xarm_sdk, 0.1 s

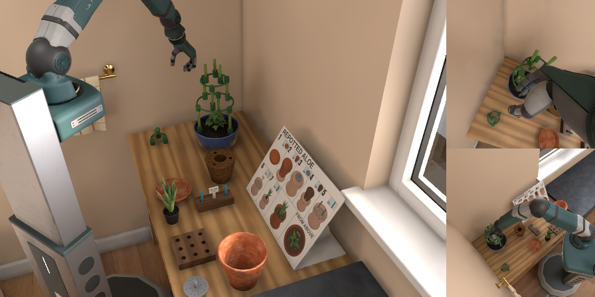R 655 64 384, -7 50 -86, 63 -65 -43, 37, tips 15 20 125, 21 73 125, 4 73 125. Base. Camera -568 -1023 1164, 65 47 -60, 57 -82 -3
arm.set_servo_cartesian([655.5, 63.7, 384.1, -153.5, -15.9, 36.6])
arm.set_gripper_position(331)
arm.move_thumb(15.1, 20.5, 124.5)
arm.move_index(21.3, 72.7, 125.2)
arm.move_middle(4.4, 72.9, 125.3)
base.move(0.0, 0.0, 0.0)

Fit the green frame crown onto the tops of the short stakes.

arm.set_servo_cartesian([645.0, 83.8, 368.5, -149.4, -15.7, 27.0])
arm.set_gripper_position(333)
arm.move_thumb(15.2, 20.0, 124.0)
arm.move_index(21.2, 72.1, 125.2)
arm.move_middle(4.4, 73.0, 125.2)
